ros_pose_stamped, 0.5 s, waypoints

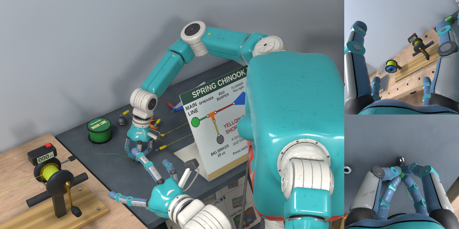R 472 -265 16, 14 16 -98, 98 8 16, 9, tips 0 -10 122, 12 0 122, 0 12 122, -11 0 122. L 393 322 431, 66 -75 -7, -75 -67 5, 126, tips 0 73 123, 73 0 123, 0 -73 123, -73 0 123. Base. Camera 278 1261 1258, 4 -82 -57, -100 -3 -3
right_pose: {position: {x: 0.4721, y: -0.2652, z: 0.0159}, orientation: {x: -0.670, y: -0.734, z: -0.110, w: 0.003}}
right_gripper: {position: 0.0085}
right_thumb: {thumb_x: 0.0000, thumb_y: -0.0099, thumb_z: 0.1222}
right_index: {index_x: 0.0118, index_y: 0.0000, index_z: 0.1218}
right_middle: {middle_x: 0.0000, middle_y: 0.0120, middle_z: 0.1220}
right_ring: {ring_x: -0.0110, ring_y: 0.0000, ring_z: 0.1223}
left_pose: {position: {x: 0.3935, y: 0.3220, z: 0.4314}, orientation: {x: 0.674, y: -0.285, z: 0.615, w: 0.294}}
left_gripper: {position: 0.1261}
left_thumb: {thumb_x: 0.0000, thumb_y: 0.0727, thumb_z: 0.1231}
left_index: {index_x: 0.0728, index_y: 0.0000, index_z: 0.1231}
left_middle: {middle_x: 0.0000, middle_y: -0.0728, middle_z: 0.1231}
left_ring: {ring_x: -0.0728, ring_y: 0.0000, ring_z: 0.1231}
base: {forward: 0.0000, left: 0.0000, turn_left: 0.000}

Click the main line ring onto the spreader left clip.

right_pose: {position: {x: 0.4715, y: -0.2664, z: 0.0130}, orientation: {x: -0.654, y: -0.717, z: -0.241, w: 0.010}}
right_gripper: {position: 0.0103}
right_thumb: {thumb_x: 0.0000, thumb_y: -0.0118, thumb_z: 0.1222}
right_index: {index_x: 0.0133, index_y: 0.0000, index_z: 0.1221}
right_middle: {middle_x: 0.0000, middle_y: 0.0136, middle_z: 0.1220}
right_ring: {ring_x: -0.0125, ring_y: 0.0000, ring_z: 0.1224}
left_pose: {position: {x: 0.3938, y: 0.3222, z: 0.4310}, orientation: {x: 0.674, y: -0.284, z: 0.615, w: 0.293}}
base: {forward: 0.0002, left: -0.0001, turn_left: 0.000}
